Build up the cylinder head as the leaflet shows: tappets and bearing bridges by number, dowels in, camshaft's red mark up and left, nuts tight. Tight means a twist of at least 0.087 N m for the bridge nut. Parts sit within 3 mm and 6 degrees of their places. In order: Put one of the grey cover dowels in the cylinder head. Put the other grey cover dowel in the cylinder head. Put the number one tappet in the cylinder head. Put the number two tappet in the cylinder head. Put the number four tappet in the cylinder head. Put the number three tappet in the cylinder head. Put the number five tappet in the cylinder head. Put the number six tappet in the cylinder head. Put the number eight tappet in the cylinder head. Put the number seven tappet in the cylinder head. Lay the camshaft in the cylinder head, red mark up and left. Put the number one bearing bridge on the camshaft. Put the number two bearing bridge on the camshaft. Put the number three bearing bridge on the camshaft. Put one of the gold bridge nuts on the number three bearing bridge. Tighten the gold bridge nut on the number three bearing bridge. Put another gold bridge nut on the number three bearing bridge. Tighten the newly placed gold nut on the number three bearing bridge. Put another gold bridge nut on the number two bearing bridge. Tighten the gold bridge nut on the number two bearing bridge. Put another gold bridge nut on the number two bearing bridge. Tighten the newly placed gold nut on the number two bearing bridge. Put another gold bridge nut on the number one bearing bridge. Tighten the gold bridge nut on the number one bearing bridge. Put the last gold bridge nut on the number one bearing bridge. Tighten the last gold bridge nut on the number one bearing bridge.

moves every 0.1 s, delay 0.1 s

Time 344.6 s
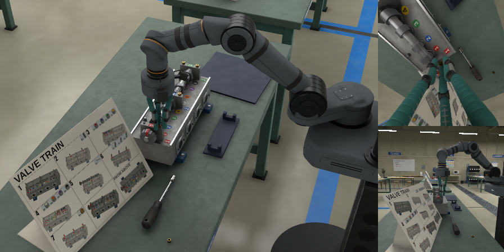C542 R477789577501600500600499495016e533700571

R500500500499445500500e501497503
R500499500499457500500
R500500499500471500483
R500500500500485500500
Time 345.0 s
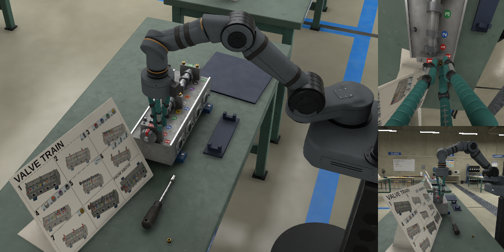C542 R477789577501600500581500558015e533699572

hold
R501500500
hold
hold
